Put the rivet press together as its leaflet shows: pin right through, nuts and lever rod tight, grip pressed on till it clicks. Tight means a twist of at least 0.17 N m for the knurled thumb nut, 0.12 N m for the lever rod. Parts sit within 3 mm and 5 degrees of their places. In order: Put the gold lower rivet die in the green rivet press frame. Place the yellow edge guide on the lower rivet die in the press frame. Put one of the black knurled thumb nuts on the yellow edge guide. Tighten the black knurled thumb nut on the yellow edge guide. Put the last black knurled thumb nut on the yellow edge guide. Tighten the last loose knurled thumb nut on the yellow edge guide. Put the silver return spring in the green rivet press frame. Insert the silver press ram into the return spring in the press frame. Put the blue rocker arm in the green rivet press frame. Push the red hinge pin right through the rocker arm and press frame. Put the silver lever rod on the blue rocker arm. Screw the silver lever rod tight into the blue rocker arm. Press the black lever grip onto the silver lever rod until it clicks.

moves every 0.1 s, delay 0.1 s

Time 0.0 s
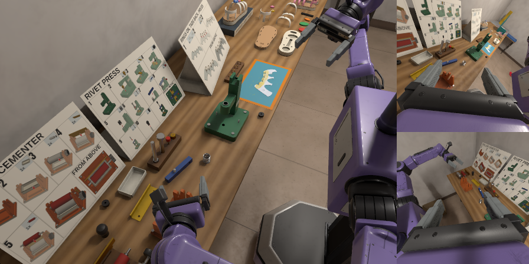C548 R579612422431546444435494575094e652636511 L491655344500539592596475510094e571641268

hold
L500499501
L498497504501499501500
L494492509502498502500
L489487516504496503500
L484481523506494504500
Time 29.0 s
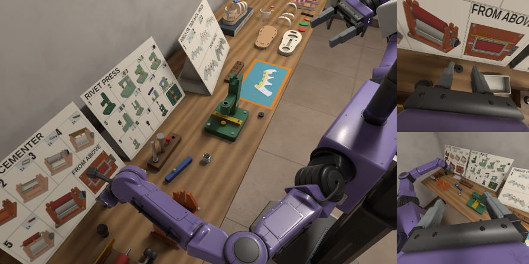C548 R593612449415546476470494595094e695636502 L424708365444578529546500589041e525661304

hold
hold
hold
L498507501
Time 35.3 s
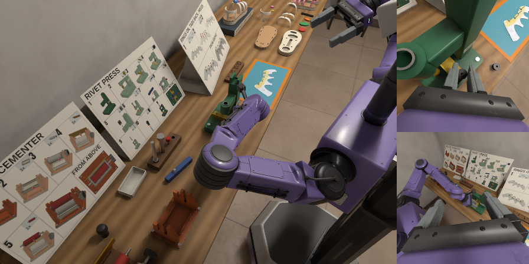C548 R593612449415546476470494595094e695636502 L543706457490577563599500516024e511642350

L500500501495500498500
L500500501494500498500
L500500501494500498500
hold
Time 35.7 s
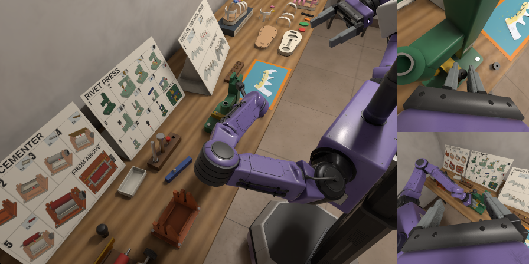C548 R593612449415546476470494595094e695636502 L543706457492581558599499516024e512641352

hold
L500500500
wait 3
L500501500
L500503500
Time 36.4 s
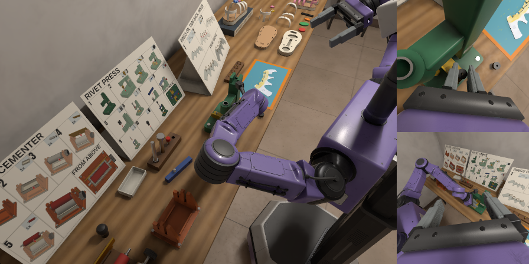C548 R593612449415546476470494595094e695636502 L543706457492582556599498516024e512641353

L500504500
L500504500
L500505500
L500505499
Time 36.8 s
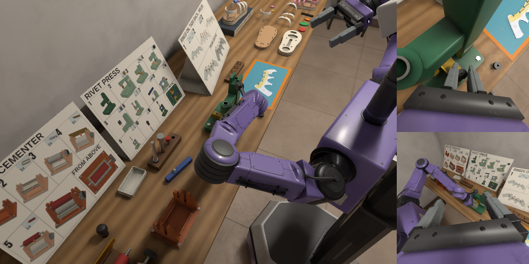C548 R593612449415546476470494595094e695636502 L543708457492582557599499516024e512641353

L500506499
L500504499
hold
hold
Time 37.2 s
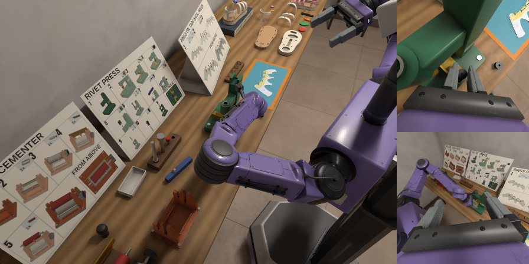C548 R593612449415546476470494595094e695636502 L543709457492582557599498516024e512642353

hold
L500501500499500500515
L500501500499500500505
hold
hold
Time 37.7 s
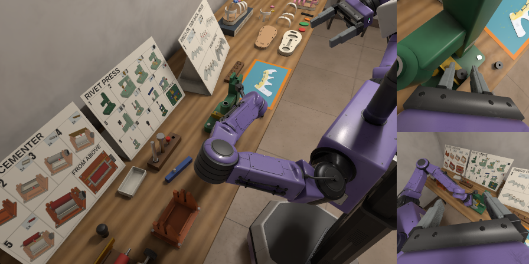C548 R593612449415546476470494595094e695636502 L543709457492582556599499516029e512642354

L500499500
L500495500
L500492500501500500500
L500490500
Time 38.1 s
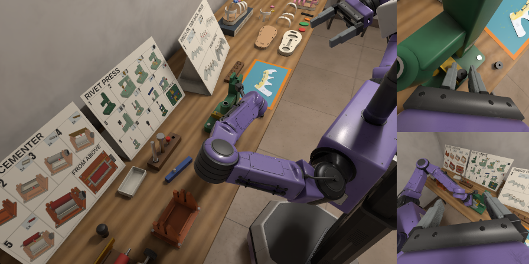C548 R593612449415546476470494595094e695636502 L543708457492582556599499516029e512641353

L502491501501500500471
L507493506502500501500
L513497511504500501500
L517502515505500502500
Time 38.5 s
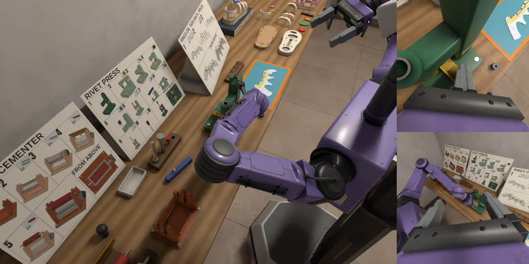C548 R593612449415546476470494595094e695636502 L545706459491581558599499516000e512640355

L517507515505500502500
L512513511504500502500
L505516505
L495513500
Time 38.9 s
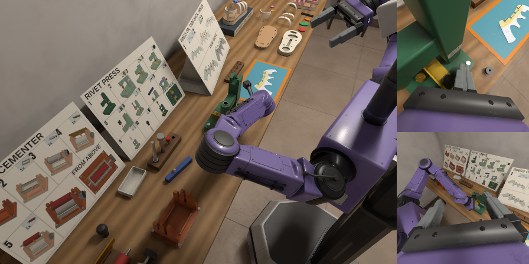C548 R593612449415546476470494595094e695636502 L549709463490578562599500516000e512642361

L490507495
L492501487
L500500478
L503499471
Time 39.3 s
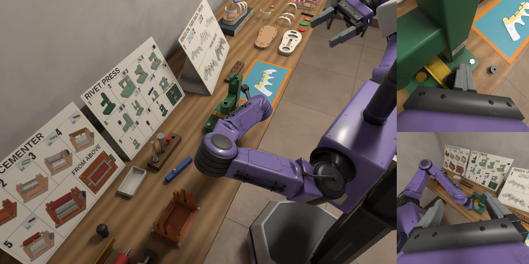C548 R593612449415546476470494595094e695636502 L548711460490577562599500516000e511643357

L502499469
L505499476
L508500490
L505500517e500501521
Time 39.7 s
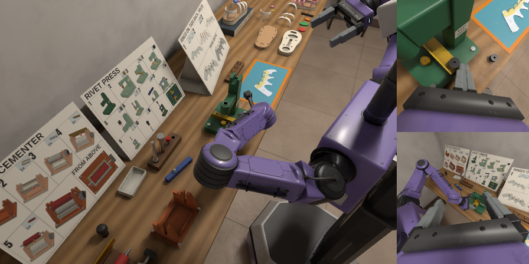C548 R593612448415546476470494595094e695636502 L549711452490577563599500516000e511643350

L499500540
L491500537
L487500518
L492499493
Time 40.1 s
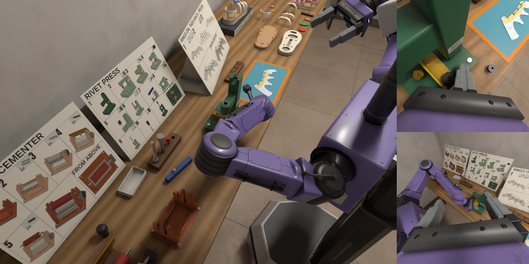C548 R593612449415546476470494595094e695636502 L548711462490578562599500516000e512644360

L499499479
L503500471
L502500470500499500500
L506500477
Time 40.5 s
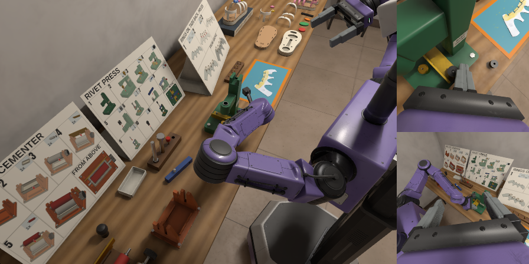C548 R593612449414546476470494595094e695636502 L548711455490577563599500516000e511644352

L508500490
L505500516
L499500539
L491500537
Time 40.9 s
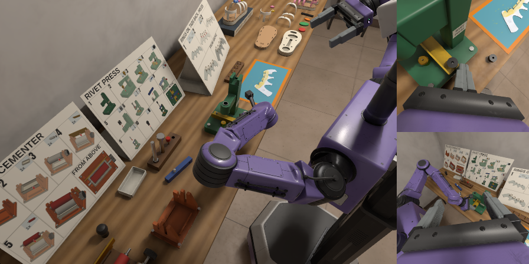C548 R593612448415546476470493595094e695635502 L550711457489578562599500517000e511643356

L488500518
L492499494
L499499479
L502499472
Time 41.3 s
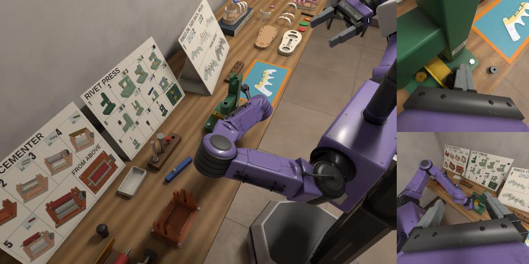C548 R593612449415546476470494595094e695636502 L548711460490578562599500516000e511644357

L503500470
L506500477
L508500490
L505500516
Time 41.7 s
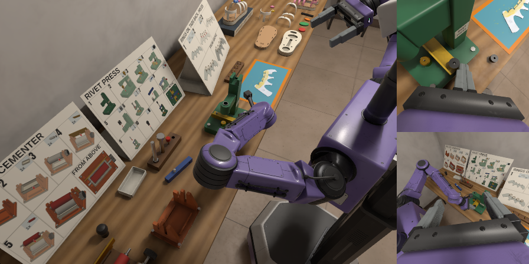C548 R593612448415546476470494595094e695636502 L549711452490577563599500517000e511644351

L500500538
L497500537
L498499522
L499499506
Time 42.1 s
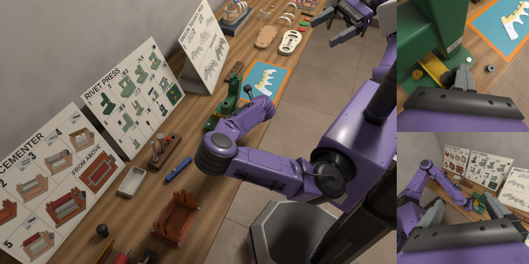C548 R593612449415546476470494595094e695635502 L549711463489578562599500517000e512643361

hold
hold
L494500499
L489501496
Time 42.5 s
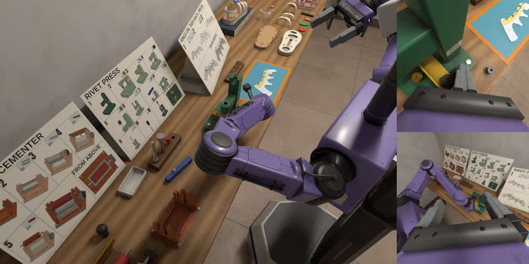C548 R593612449415546476470494595094e695636502 L549711463490578562599500517000e512643361

L491500488
L499500479
L502500472
L503500470
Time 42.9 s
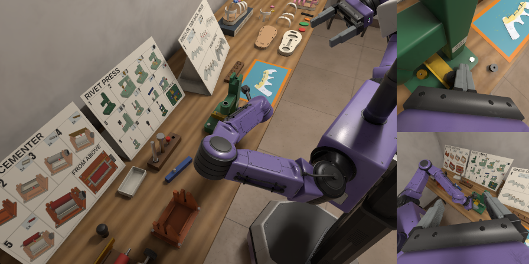C548 R593612449414546476470494595094e695636502 L548711458490577562599500516000e511644355

L505500477
L507500490
L504500516
L499500537
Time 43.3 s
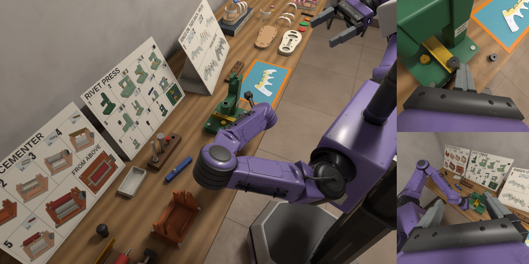C548 R592612448415546476470493595094e695636502 L550711453490577563599500517000e511644353

L492500535
L488500517
L492499494
L498499480
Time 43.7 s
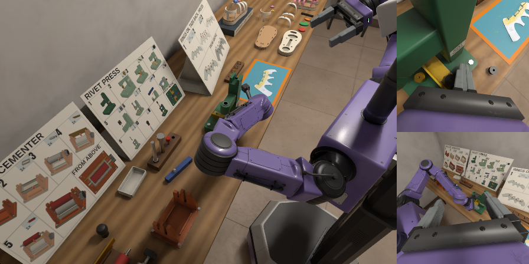C548 R593612449415546476470494595094e695636502 L547711462490578562599500516000e511644358

L502500473
L502500471
L505500478
L507500490
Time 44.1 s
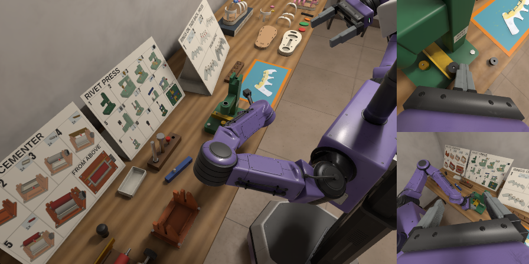C548 R593612449415546476470494595094e695636502 L549711453490577563599500516000e511644351

L504500515
L499500536
L491500534
L488499517
